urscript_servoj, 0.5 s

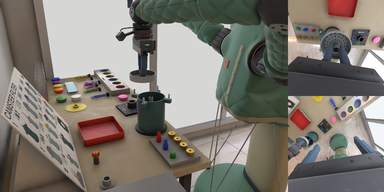R joints 127 41 -88 107 -55 105 -104, 608 -123 459, 0 0 -100, -9 -100 0, 110. L joints 130 51 -113 126 115 -83 78, 587 191 234, 1 -1 -100, 18 -98 1, 22. Torso joints 466. Base. Camera 674 1056 481, -10 -92 -37, -99 11 -1
servoj([2.2179, 0.7076, -1.5421, 1.8619, -0.9622, 1.8316, -1.8104]) # right
rq_move(0) # right
servoj([2.2755, 0.8890, -1.9722, 2.1916, 2.0009, -1.4570, 1.3680]) # left
rq_move(204) # left
set_torso([0.466])
set_base([0.000, 0.000, 0.0000])

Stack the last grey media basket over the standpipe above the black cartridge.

servoj([2.2179, 0.7070, -1.5423, 1.8608, -0.9626, 1.8323, -1.8111]) # right
servoj([2.2295, 0.9414, -2.0232, 2.2974, 1.9100, -1.4000, 1.4175]) # left
rq_move(216) # left
set_base([0.000, 0.000, 0.0004])
